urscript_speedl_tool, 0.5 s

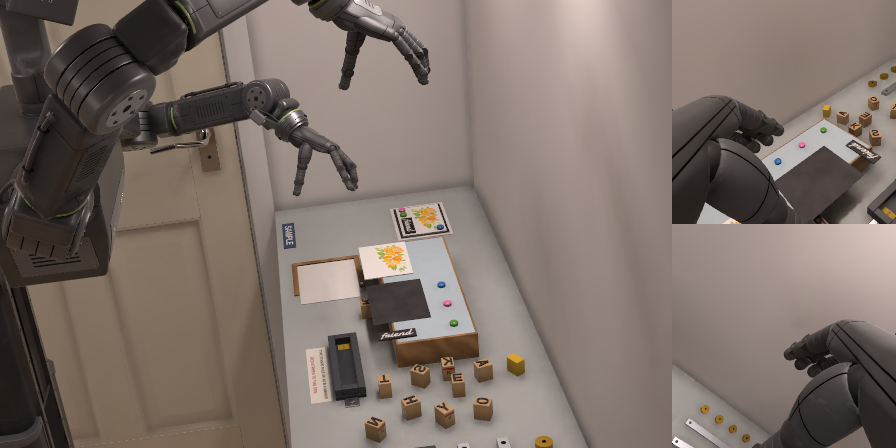R 5 514 1370, 0 100 0, 100 0 7, 81, tips 13 -10 103, 18 89 104, 3 90 105, -11 90 102, -24 88 86. L -116 864 1787, 0 87 -50, -97 11 20, 81, tips 13 10 103, 18 -89 104, 3 -90 105, -11 -90 102, -24 -88 86. Base. Camera 1114, -5 46 88, 99 11 0

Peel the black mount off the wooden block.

speedl(in_tool([-0.003, -0.001, 0.001, 0.00, 0.00, 0.00]), a=5) # right
rq_move(0) # right
set_thumb([0.000, 0.000, 0.000]) # right
set_index([0.000, 0.000, 0.000]) # right
set_middle([0.000, 0.000, 0.000]) # right
set_ring([0.000, 0.000, 0.000]) # right
set_little([0.000, 0.000, 0.000]) # right
speedl(in_tool([0.020, -0.021, 0.135, 0.57, -0.50, -0.02]), a=5) # left
rq_move(0) # left
set_thumb([0.000, 0.000, 0.000]) # left
set_index([0.000, 0.000, 0.000]) # left
set_middle([0.000, 0.000, 0.000]) # left
set_ring([0.000, 0.000, 0.000]) # left
set_little([0.000, 0.000, 0.000]) # left
set_base([0.000, 0.000, 0.000])
